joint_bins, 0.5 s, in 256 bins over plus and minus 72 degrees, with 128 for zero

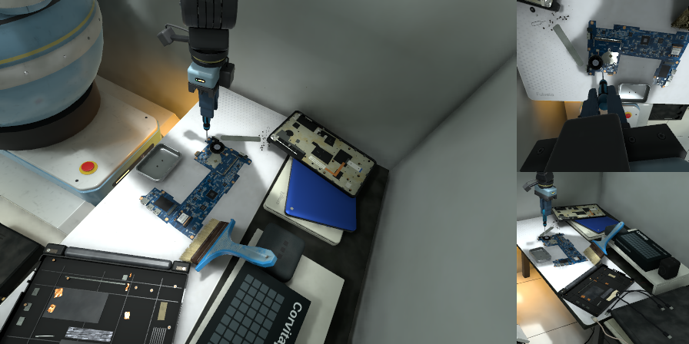R joints 16 70 23 128 51 -27 -69, 573 50 165, 3 1 -100, 22 -98 0, 17. Camera 796 -333 595, -11 56 -82, 89 43 17

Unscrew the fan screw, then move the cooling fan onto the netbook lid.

126 131 127 125 128 129 127 0
